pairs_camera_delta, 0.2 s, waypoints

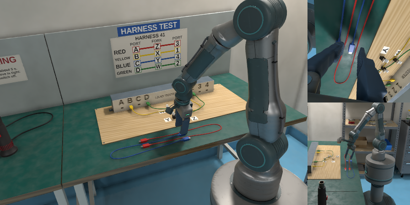R 121 104 1111, -2 73 68, -32 -65 69, 40. Base. Camera 679, -7 -88 -47

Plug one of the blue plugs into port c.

position x=+3 y=+13 z=+5 grip=-17 | base forward=+0 left=+0 turn_left=+0.0
